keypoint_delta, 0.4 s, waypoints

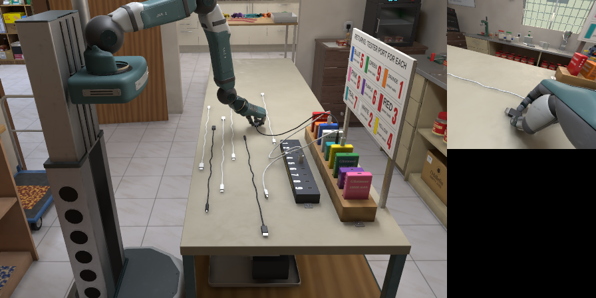R 132 625 1467, 6 86 51, 100 -1 -10, 4, tips 16 34 124, 16 61 125, 6 44 66. Base. Camera 639, -1 45 89, 100 1 0

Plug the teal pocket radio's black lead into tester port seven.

R484531471549446558539446550t500502499i501498500m500500500 B500500500
